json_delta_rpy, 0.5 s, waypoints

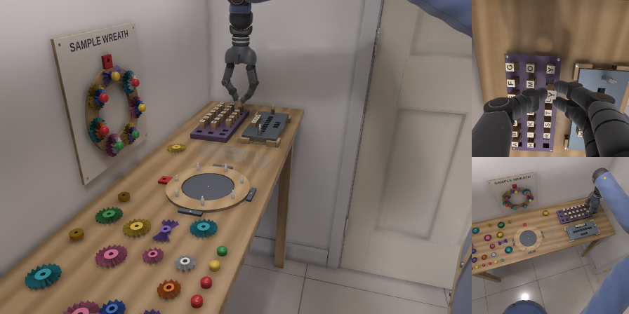R 925 -519 89, 1 1 -100, -96 -30 -1, 8, tips 0 -16 176, 15 14 178, -15 15 178. Base. Camera 218 540 478, 51 -74 -45, -82 -57 0

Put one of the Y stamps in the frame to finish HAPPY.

{"arm": {"position": {"x": -77.1, "y": 5.7, "z": 8.9}, "rotation": {"roll": 7.0, "pitch": -2.7, "yaw": 0.3}, "grip": 0.00, "thumb": {"thumb_x": 0.0, "thumb_y": 5.8, "thumb_z": -2.1}, "index": {"index_x": 0.0, "index_y": -3.0, "index_z": -1.0}, "middle": {"middle_x": 0.0, "middle_y": -4.7, "middle_z": -1.3}}}
